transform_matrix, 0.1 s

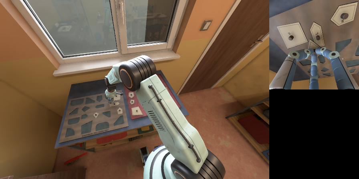R 511 306 64, 3 21 -98, -70 70 13, 7, tips 0 -10 146, 11 7 147, -10 6 146. Base. Head -13 52. Camera 46 192 754, 61 -14 -78, -22 -98 0
matrix: -0.716 -0.697 0.030 0.511 -0.678 0.705 0.209 0.306 -0.167 0.130 -0.977 0.064; gripper: 0.007; thumb: 0.000 -0.010 0.146; index: 0.011 0.007 0.147; middle: -0.010 0.006 0.146
base: 0.000 0.000 0.000
head: -0.222 0.900

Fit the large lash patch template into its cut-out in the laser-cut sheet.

matrix: -0.716 -0.697 0.030 0.511 -0.678 0.705 0.208 0.307 -0.166 0.129 -0.978 0.064; gripper: 0.000; thumb: 0.000 0.002 0.140; index: -0.006 -0.004 0.137; middle: 0.004 -0.002 0.137
base: -0.001 0.030 0.001
head: -0.222 0.898
